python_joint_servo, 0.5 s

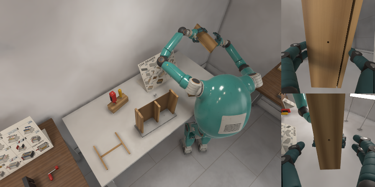R joints 67 38 -16 75 156 -72 -74, 541 -67 386, -20 89 42, 9 -41 91, 110, tips 0 -64 146, 12 64 147, -12 64 147. L joints 97 59 -41 90 118 -59 -25, 564 15 422, 19 -88 -43, -9 42 -90, 88, tips 0 54 146, 12 -51 147, -12 -51 146. Torso joints 433. Base. Camera -720 714 1403, 60 -6 -80, -13 -99 -2
right.servo_j([1.168, 0.657, -0.287, 1.301, 2.727, -1.254, -1.288])
right.gripper.move(0.110)
right.move_thumb(0.000, -0.064, 0.146)
right.move_index(0.012, 0.064, 0.147)
right.move_middle(-0.012, 0.064, 0.147)
left.servo_j([1.700, 1.036, -0.719, 1.571, 2.059, -1.021, -0.444])
left.gripper.move(0.088)
left.move_thumb(0.000, 0.054, 0.146)
left.move_index(0.012, -0.051, 0.147)
left.move_middle(-0.012, -0.051, 0.146)
torso.move(0.433)
base.move(0.000, 0.000, 0.000)

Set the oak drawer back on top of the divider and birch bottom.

right.servo_j([1.198, 0.493, -0.177, 1.343, 2.511, -1.210, -1.165])
right.gripper.move(0.108)
right.move_thumb(0.000, -0.063, 0.145)
right.move_index(0.012, 0.062, 0.146)
right.move_middle(-0.012, 0.062, 0.146)
left.servo_j([1.698, 1.035, -0.720, 1.570, 2.061, -1.021, -0.444])
left.gripper.move(0.073)
left.move_thumb(0.000, 0.010, 0.138)
left.move_index(0.012, -0.015, 0.142)
left.move_middle(-0.012, -0.015, 0.142)
